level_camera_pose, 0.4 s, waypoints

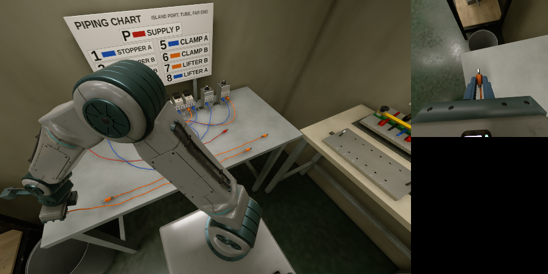R -478 563 152, -40 91 -13, -31 0 95, 13. Base. Head -24 49. Camera 638, 0 76 65, 100 0 0
R380641288460591487469500595013 B500500500 E500500

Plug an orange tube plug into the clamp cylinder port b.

R385636311458591506514500599000
